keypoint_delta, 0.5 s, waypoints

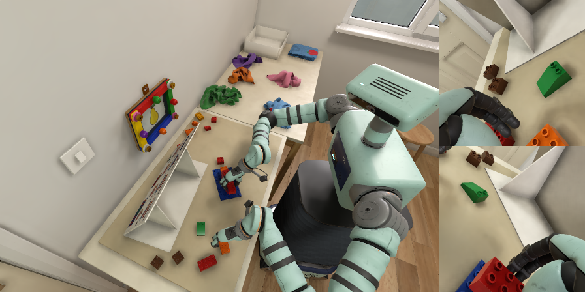R 98 801 457, 0 100 -3, -97 -1 -24, 30, tips 12 19 104, 18 61 105, 3 61 105. L 67 809 238, 0 100 0, 97 0 26, 42, tips 13 -12 104, 18 -66 105, 3 -66 105. Base. Camera 868, 5 76 65, 100 -6 0

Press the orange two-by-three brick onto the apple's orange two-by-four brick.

R490466517512500495490500497t500494500i500505500m500505500 L500500500496499499505499501t500500500i500499500m500500500 B500500500
